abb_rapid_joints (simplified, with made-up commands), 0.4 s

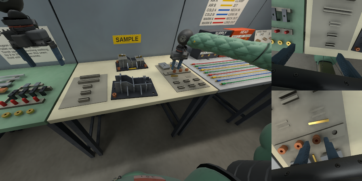R joints 102 65 -95 107 -84 94 -137, 728 -419 49, 0 0 -100, 3 100 0, 38. L joints 143 62 -121 124 -62 92 53, 571 311 214, 0 0 -100, -4 -100 0, 110. Torso joints 477. Camera 142 -13 389, 73 -12 -67, -16 -99 0
T_ROB_R: MoveAbsJ [102.0,65.5,-95.1,106.9,-83.9,94.0,-136.6], v10, fine, tool0;
T_ROB_R: g_MoveTo 37.7;
T_ROB_L: MoveAbsJ [143.2,61.8,-120.8,123.7,-61.6,92.1,53.2], v10, fine, tool0;
T_ROB_L: g_MoveTo 110.0;
Set_torso [477.1];

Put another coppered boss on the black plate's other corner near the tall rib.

T_ROB_R: MoveAbsJ [100.1,65.7,-95.5,107.3,-85.3,92.3,-136.6], v80, fine, tool0;
